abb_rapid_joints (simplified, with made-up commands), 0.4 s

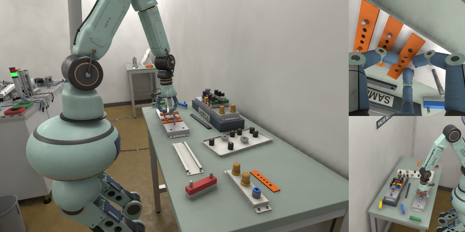R joints -24 21 131 -16 21 -51, 313 138 38, 1 -4 -100, 0 100 -4, 23, tips 0 -23 133, 15 10 131, -15 10 131. Torso joints 267. Base. Camera 116 -816 390, 21 91 -35, 97 -24 -4
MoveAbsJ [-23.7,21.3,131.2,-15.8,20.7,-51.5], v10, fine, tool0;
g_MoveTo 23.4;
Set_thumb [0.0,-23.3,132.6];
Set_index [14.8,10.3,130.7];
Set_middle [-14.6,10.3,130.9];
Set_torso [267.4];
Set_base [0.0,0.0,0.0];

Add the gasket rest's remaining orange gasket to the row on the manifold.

MoveAbsJ [-23.5,21.4,131.3,-15.9,20.4,-51.5], v10, fine, tool0;
g_MoveTo 9.0;
Set_thumb [0.0,-18.9,130.4];
Set_index [13.5,7.6,129.5];
Set_middle [-13.3,7.6,129.7];
